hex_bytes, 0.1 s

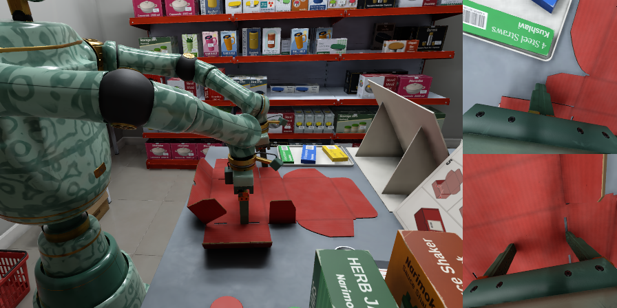R 18 436 621, 1 100 0, 0 0 -100, 100. L 101 437 875, 16 99 0, 1 0 -100, 0. Base. Camera 1301, -1 41 91, 100 3 0

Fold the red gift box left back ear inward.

80080080080080080017481181379A7FF81C7FBFEF800800800
